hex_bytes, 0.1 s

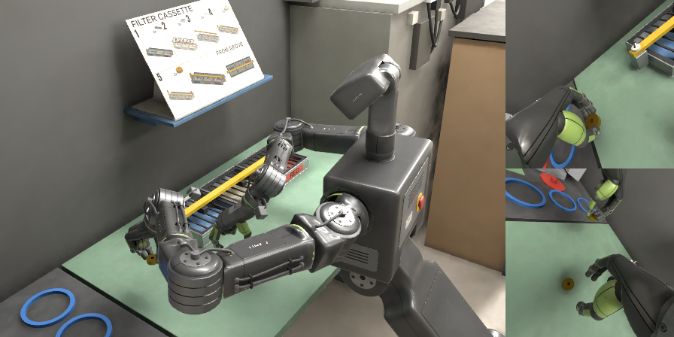R -93 828 1080, 0 100 0, -100 0 6, 50, tips 15 14 125, 23 80 126, 6 79 125, -10 40 66, -22 39 59. L -290 791 1013, 0 100 -1, 79 -1 -62, 24, tips 15 -27 124, 23 -66 125, 6 -67 125, -10 -43 56, -22 -42 51. Base. Camera 915, -2 48 88, 100 5 0

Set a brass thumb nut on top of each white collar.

83A8228338008008007A88008008008008008008008008008008008008008008007DE7787C37F18057E9E6B800800800800800800800800800800800800800800800800800800
